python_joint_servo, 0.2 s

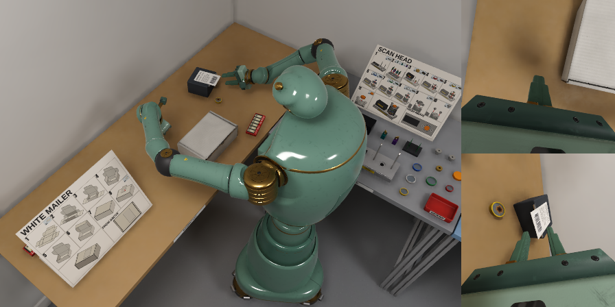R joints 76 60 -111 90 -33 -25 46, 601 -346 966, 88 23 -41, 40 9 91, 35. L joints 85 19 -94 57 118 -69 -40, 622 88 1000, 17 -37 -91, -98 0 -19, 0. Torso joints 411. Base. Camera -246 805 2301, 34 -48 -81, -81 -58 0
right.servo_j([1.332, 1.051, -1.943, 1.565, -0.581, -0.428, 0.803])
right.gripper.move(0.035)
left.servo_j([1.486, 0.339, -1.637, 0.993, 2.064, -1.199, -0.696])
left.gripper.move(0.000)
torso.move(0.411)
base.move(0.000, 0.000, 0.000)

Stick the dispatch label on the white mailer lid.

right.servo_j([1.335, 1.048, -1.943, 1.561, -0.581, -0.423, 0.801])
right.gripper.move(0.030)
